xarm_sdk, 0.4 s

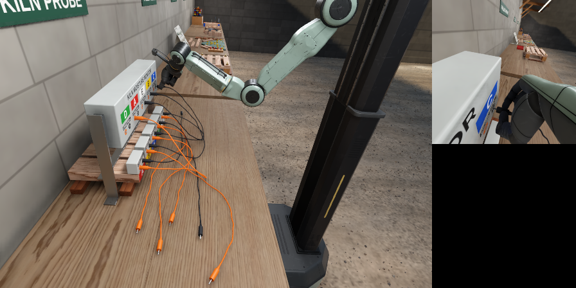R 743 -198 218, 47 0 -88, -6 -100 -3, 0, tips 22 41 128, 25 67 131, 8 54 76, -13 52 68. Base. Camera 491 939 622, -3 -85 -53, -100 0 6
arm.set_servo_cartesian([743.2, -198.3, 217.8, -178.1, -27.9, -4.2])
arm.set_gripper_position(0)
arm.move_thumb(22.1, 41.5, 128.4)
arm.move_index(24.7, 66.9, 131.1)
arm.move_middle(8.0, 54.0, 75.9)
arm.move_ring(-13.4, 52.1, 67.7)
base.move(0.0, 0.0, 0.0)

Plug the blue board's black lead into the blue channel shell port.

arm.set_servo_cartesian([748.1, -198.5, 217.8, -178.0, -27.9, -4.1])
arm.set_gripper_position(1)
arm.move_thumb(27.0, 65.8, 113.9)
arm.move_index(30.1, 43.3, 114.5)
arm.move_middle(8.0, 53.6, 76.3)
arm.move_ring(-13.4, 52.1, 67.8)
base.move(0.2, 0.0, 0.0)
